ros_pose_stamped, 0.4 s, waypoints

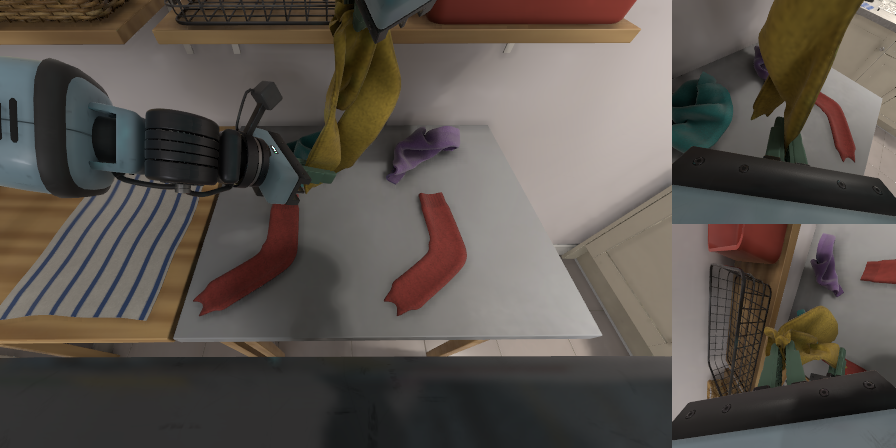R 506 -23 376, 74 -1 -67, -59 -48 -65, 7. L 498 17 158, 40 -71 -57, -87 -50 1, 3. Base. Head 0 56. Camera 189 0 467, 56 0 -83, 0 -100 0
right_pose: {position: {x: 0.5063, y: -0.0234, z: 0.3760}, orientation: {x: -0.786, y: 0.465, z: -0.353, w: 0.205}}
right_gripper: {position: 0.0073}
left_pose: {position: {x: 0.4981, y: 0.0171, z: 0.1581}, orientation: {x: 0.768, y: -0.444, z: 0.397, w: 0.236}}
left_gripper: {position: 0.0028}
base: {forward: 0.0000, left: 0.0000, turn_left: 0.000}
head: {pan: -0.002, tilt: 0.975}

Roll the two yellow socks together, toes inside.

right_pose: {position: {x: 0.4996, y: -0.0251, z: 0.3755}, orientation: {x: -0.806, y: 0.429, z: -0.342, w: 0.222}}
left_pose: {position: {x: 0.5057, y: 0.0270, z: 0.1589}, orientation: {x: 0.707, y: -0.531, z: 0.371, w: 0.284}}
left_gripper: {position: 0.0019}
base: {forward: 0.0002, left: 0.0001, turn_left: 0.000}
head: {pan: -0.003, tilt: 0.972}
